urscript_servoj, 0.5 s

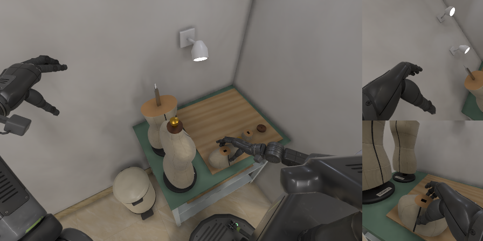R joints -40 39 11 130 34 -24 37, 326 -277 786, 35 46 -82, 94 -22 28, 82, tips 5 11 126, 22 118 116, 3 96 125, -14 93 122, -29 116 93. L joints 100 22 -30 51 87 -77 -29, 643 144 1317, 33 -47 -82, -47 67 -57, 96, tips 15 12 123, 21 -106 124, 4 -106 125, -13 -107 122, -28 -104 102. Torso joints 271. Base. Camera 164 170 1640, 44 -41 -80, -72 -70 -3
servoj([-0.6909, 0.6721, 0.1927, 2.2628, 0.5925, -0.4238, 0.6469]) # right
rq_move(38) # right
set_thumb([0.005, 0.011, 0.126]) # right
set_index([0.022, 0.118, 0.116]) # right
set_middle([0.003, 0.096, 0.125]) # right
set_ring([-0.014, 0.093, 0.122]) # right
set_little([-0.029, 0.116, 0.093]) # right
servoj([1.7405, 0.3878, -0.5211, 0.8824, 1.5191, -1.3500, -0.5032]) # left
rq_move(0) # left
set_thumb([0.015, 0.012, 0.123]) # left
set_index([0.021, -0.106, 0.124]) # left
set_middle([0.004, -0.106, 0.125]) # left
set_ring([-0.013, -0.107, 0.122]) # left
set_little([-0.028, -0.104, 0.102]) # left
set_torso([0.271])
set_base([0.000, 0.000, 0.0000])

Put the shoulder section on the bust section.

servoj([-0.6483, 0.6892, 0.1891, 2.2501, 0.6045, -0.4491, 0.6585]) # right
rq_move(97) # right
set_thumb([-0.007, 0.037, 0.122]) # right
set_index([0.021, 0.119, 0.117]) # right
set_middle([0.004, 0.085, 0.125]) # right
set_ring([-0.014, 0.081, 0.122]) # right
set_little([-0.028, 0.117, 0.093]) # right
servoj([1.7407, 0.3873, -0.5213, 0.8816, 1.5191, -1.3499, -0.5035]) # left
set_base([0.000, 0.000, 0.0004])
